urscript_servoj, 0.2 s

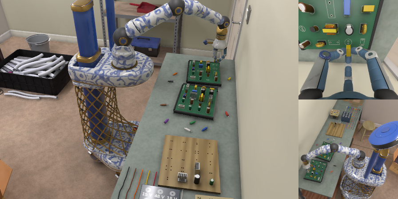R joints -20 56 10 62 -9 62 -34, 611 252 92, 1 1 -100, 45 89 1, 10, tips 0 -13 146, 12 7 146, -10 6 146. Torso joints 539. Base. Camera 525 -1349 940, -18 77 -61, 97 23 0
servoj([-0.3442, 0.9732, 0.1660, 1.0816, -0.1536, 1.0846, -0.5961])
rq_move(238)
set_thumb([0.000, -0.013, 0.146])
set_index([0.012, 0.007, 0.146])
set_middle([-0.010, 0.006, 0.146])
set_torso([0.539])
set_base([0.000, 0.000, 0.0000])

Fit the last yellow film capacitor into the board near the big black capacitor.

servoj([-0.4130, 1.0395, 0.1649, 0.9662, -0.1559, 1.1262, -0.5429])
rq_move(255)
set_thumb([0.001, -0.005, 0.142])
set_index([0.004, 0.001, 0.142])
set_middle([-0.003, 0.001, 0.142])
set_base([0.000, 0.000, -0.0001])
